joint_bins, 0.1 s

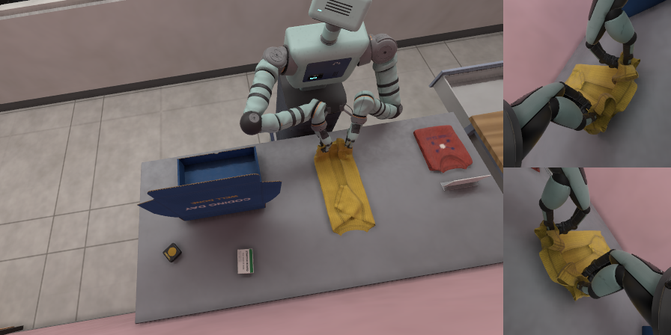R joints 89 48 -87 137 68 -97 125, 388 -39 883, 1 0 -100, 94 35 1, 3, tips 13 34 103, 17 48 105, 3 49 104. L joints 37 27 -37 140 69 -136 95, 387 74 884, 3 -1 -100, -95 32 -4, 1, tips 14 -36 103, 17 -49 104, 3 -49 105. Torso joints 206. Base. Camera 886 -379 1889, -40 0 -92, 12 99 -6

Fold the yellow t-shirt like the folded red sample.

130 131 132 124 131 133 122 0 128 128 128 128 128 128 128 128 128 134 128 133 125 136 125 130 0 128 128 128 128 128 128 128 128 128 128 128 128 128
